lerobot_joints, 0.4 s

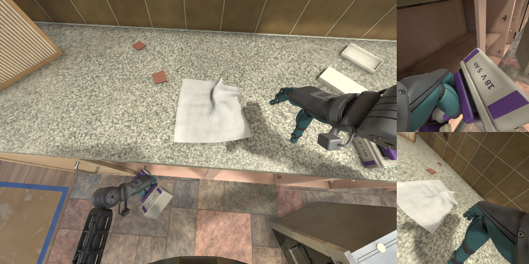R joints 83 80 -64 142 77 -78 49, 399 -231 1022, -1 -1 -100, 97 25 -1, 96, tips 15 -12 123, 21 106 124, 4 106 125, -13 107 122. L joints -42 14 7 122 48 -66 -36, 221 221 603, -27 -19 -94, -81 57 12, 8, tips 14 -36 122, 22 -59 124, 4 -58 124, -13 -65 122. Torso joints 419. Head 0 69. Camera 216 0 1397, 36 0 -93, 0 -100 0
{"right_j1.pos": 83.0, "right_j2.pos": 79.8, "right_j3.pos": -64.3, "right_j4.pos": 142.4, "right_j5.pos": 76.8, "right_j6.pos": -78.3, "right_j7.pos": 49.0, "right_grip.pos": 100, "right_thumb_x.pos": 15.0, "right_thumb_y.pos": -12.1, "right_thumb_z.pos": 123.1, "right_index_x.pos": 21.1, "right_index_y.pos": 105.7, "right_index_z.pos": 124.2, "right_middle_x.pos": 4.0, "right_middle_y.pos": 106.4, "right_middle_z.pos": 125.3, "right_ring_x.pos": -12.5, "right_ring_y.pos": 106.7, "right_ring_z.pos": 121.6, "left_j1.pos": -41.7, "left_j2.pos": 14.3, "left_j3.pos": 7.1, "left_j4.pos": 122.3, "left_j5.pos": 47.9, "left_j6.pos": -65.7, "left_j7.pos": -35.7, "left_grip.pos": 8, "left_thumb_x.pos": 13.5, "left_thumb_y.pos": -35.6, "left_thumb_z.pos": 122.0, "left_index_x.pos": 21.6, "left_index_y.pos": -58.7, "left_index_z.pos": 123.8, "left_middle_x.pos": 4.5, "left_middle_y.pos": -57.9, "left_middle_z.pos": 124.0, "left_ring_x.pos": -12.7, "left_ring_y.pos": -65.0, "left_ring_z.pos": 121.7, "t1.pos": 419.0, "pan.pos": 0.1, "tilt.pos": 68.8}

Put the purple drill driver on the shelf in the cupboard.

{"right_j1.pos": 82.9, "right_j2.pos": 79.8, "right_j3.pos": -64.5, "right_j4.pos": 142.3, "right_j5.pos": 76.5, "right_j6.pos": -78.1, "right_j7.pos": 49.1, "right_grip.pos": 100, "right_thumb_x.pos": 14.9, "right_thumb_y.pos": -12.0, "right_thumb_z.pos": 123.1, "right_index_x.pos": 21.1, "right_index_y.pos": 105.6, "right_index_z.pos": 124.2, "right_middle_x.pos": 3.9, "right_middle_y.pos": 106.3, "right_middle_z.pos": 125.3, "right_ring_x.pos": -12.6, "right_ring_y.pos": 106.7, "right_ring_z.pos": 121.6, "left_j1.pos": -40.0, "left_j2.pos": 13.3, "left_j3.pos": 3.5, "left_j4.pos": 121.2, "left_j5.pos": 43.9, "left_j6.pos": -63.1, "left_j7.pos": -36.5, "left_grip.pos": 0, "left_thumb_x.pos": 18.3, "left_thumb_y.pos": -59.5, "left_thumb_z.pos": 111.6, "left_index_x.pos": 20.4, "left_index_y.pos": -44.9, "left_index_z.pos": 118.9, "left_middle_x.pos": 4.6, "left_middle_y.pos": -52.0, "left_middle_z.pos": 121.0, "left_ring_x.pos": -12.3, "left_ring_y.pos": -59.4, "left_ring_z.pos": 119.9, "t1.pos": 420.4, "pan.pos": 0.2, "tilt.pos": 68.8}
